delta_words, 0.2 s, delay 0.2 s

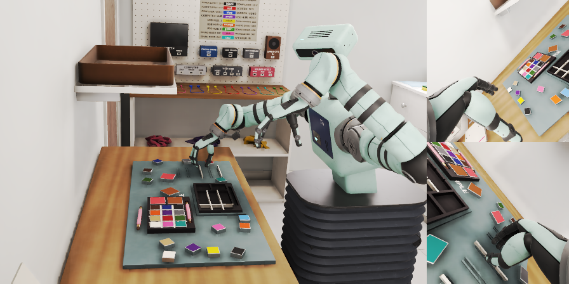R -11 573 1496, -1 100 -1, -97 -1 -24, 19, tips 13 24 105, 18 55 106, 4 55 106. L 170 326 1019, 0 100 0, 99 0 14, 81, tips 13 10 103, 18 -89 104, 3 -90 105. Base. Camera 626, 2 31 95, 100 -5 0

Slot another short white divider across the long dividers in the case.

R left 4 down 7 away 18 cw 6 tipright 1 open 1t500500500m500501500 L right 0 tipaway 0 B500500500
